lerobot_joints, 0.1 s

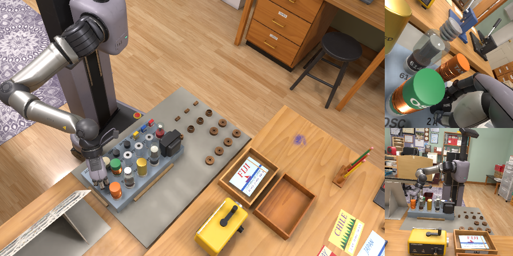R joints 125 120 54 119 -135 -71 54, 351 -480 91, -1 1 -100, 70 -71 -1, 16, tips 11 24 104, 20 52 105, 5 53 105, -8 34 55. Torso joints 684. Base. Camera 723 -790 1089, -17 54 -82, 89 44 11
{"j1.pos": 124.9, "j2.pos": 119.5, "j3.pos": 54.3, "j4.pos": 119.1, "j5.pos": -135.2, "j6.pos": -71.2, "j7.pos": 53.7, "grip.pos": 20, "thumb_x.pos": 11.4, "thumb_y.pos": 23.9, "thumb_z.pos": 104.2, "index_x.pos": 20.1, "index_y.pos": 51.8, "index_z.pos": 105.3, "middle_x.pos": 5.4, "middle_y.pos": 53.2, "middle_z.pos": 105.3, "ring_x.pos": -8.0, "ring_y.pos": 33.8, "ring_z.pos": 54.6, "t1.pos": 684.2, "forward.pos": 0.0, "left.pos": 0.0, "turn_left.pos": 0.0}

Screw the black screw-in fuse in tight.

{"j1.pos": 128.9, "j2.pos": 110.9, "j3.pos": 47.0, "j4.pos": 118.6, "j5.pos": -141.0, "j6.pos": -88.0, "j7.pos": 85.6, "grip.pos": 0, "thumb_x.pos": 14.7, "thumb_y.pos": 42.3, "thumb_z.pos": 97.7, "index_x.pos": 17.9, "index_y.pos": 41.8, "index_z.pos": 101.6, "middle_x.pos": 5.0, "middle_y.pos": 43.2, "middle_z.pos": 100.4, "ring_x.pos": -8.0, "ring_y.pos": 33.8, "ring_z.pos": 52.7, "t1.pos": 684.2, "forward.pos": 0.0, "left.pos": -0.1, "turn_left.pos": 0.0}
